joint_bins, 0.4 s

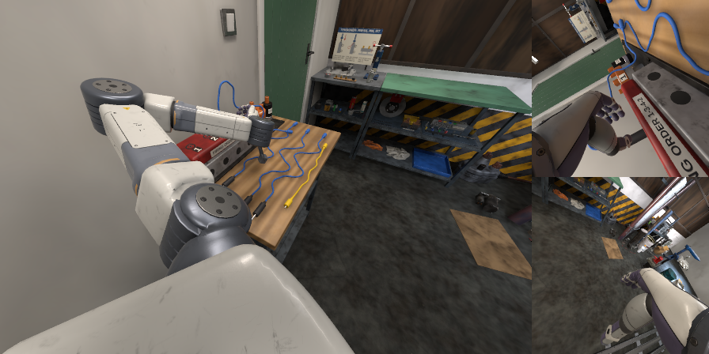R joints 77 35 -61 109 51 -98 61, 574 -116 138, 0 0 -100, 100 0 0, 96, tips 15 -12 123, 21 106 124, 4 106 125, -13 107 122, -28 104 102. L joints 60 114 -75 128 15 -94 25, 263 696 169, -50 84 -23, -86 -50 5, 36, tips 15 -21 124, 21 -72 125, 4 -73 125, -13 -73 122, -28 -74 109. Torso joints 565. Base. Head 64 43. Camera 86 74 482, 32 65 -69, 90 -44 0

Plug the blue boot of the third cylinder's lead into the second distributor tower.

128 128 128 128 128 128 128 255 128 128 128 128 128 128 128 128 128 128 128 128 128 128 128 136 95 140 115 148 135 138 96 128 128 128 128 128 128 128 128 128 128 128 128 128 128 128 128 128 128 128 128 128
